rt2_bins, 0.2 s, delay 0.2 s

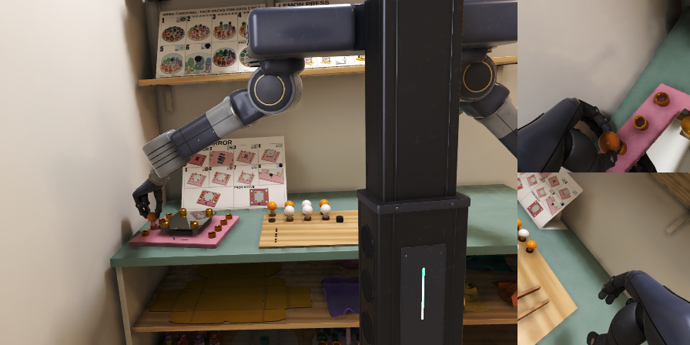R 417 -310 254, 14 3 -99, 96 26 14, 50, tips 15 14 124, 24 79 126, 6 79 125, -10 41 66, -22 39 60. L 528 598 69, 1 0 -100, -53 -85 -1, 26, tips 15 -27 124, 23 -68 125, 6 -67 125, -10 -43 56, -22 -42 51. Base. Camera -800 316 460, 98 -6 -20, -8 -100 -6

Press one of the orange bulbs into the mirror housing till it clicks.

0 128 128 128 128 128 128 122 128 128 128 128 128 128 128 128 128 128 128 128 128 128 128 128 128 121 128 128 128 225 128 128 128 128 128 128 128 128 128 128 128 128 128 128 128 128 128 128
